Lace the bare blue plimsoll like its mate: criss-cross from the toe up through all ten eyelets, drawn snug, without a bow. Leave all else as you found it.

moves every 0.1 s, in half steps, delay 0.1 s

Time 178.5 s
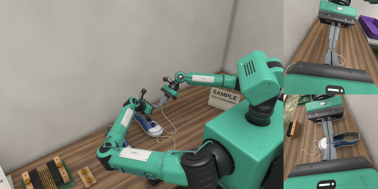C536 R527726529441568457441500581001e650688532 L525727528571550549557500418002e467694409

hold
R502498498
hold
R502498498497502507500
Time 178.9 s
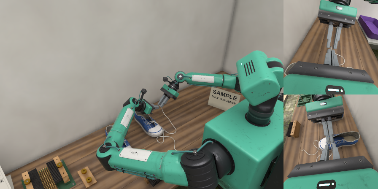C536 R527726529441568457441500581013e650688532 L525727528571550549557500418002e467694409

R502498498491502516500
R502500498486502521500
R502500498484502524500
R502498500488502519500
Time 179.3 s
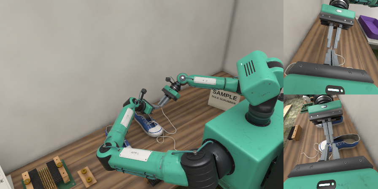C536 R527726529433557453442500582013e653693531 L525727528571550549557500418002e467694409

R502498500
hold
hold
R500498498500500500487
hold
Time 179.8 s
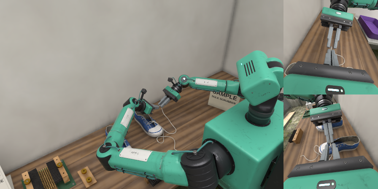C536 R527726529429551451443499582013e655697529 L525727528571550549557500418002e467694409

hold
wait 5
R501498496
hold
hold
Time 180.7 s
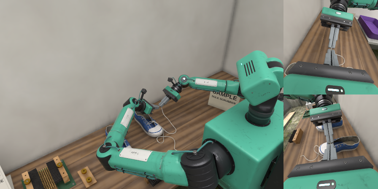C536 R527726529429551451443499582001e655697529 L525727528571550549557500418002e467694409

hold
L497498496500500500513
L492496493500500500520
L487496488
L485498485
